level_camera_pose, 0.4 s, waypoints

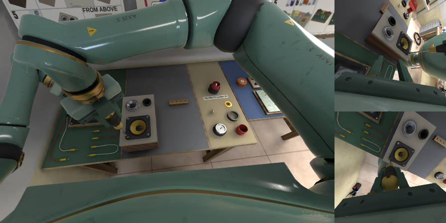R -161 321 167, -1 100 1, 69 0 72, 31. L -299 412 295, 72 67 -19, 27 -52 -81, 40. Base. Head -5 59. Camera 598, 0 86 51, 100 0 0
R460580292499600501569500572031 L425603324572567481527448419040 B500500500 E500500

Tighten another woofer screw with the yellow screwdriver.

R461580292500600500599500486001
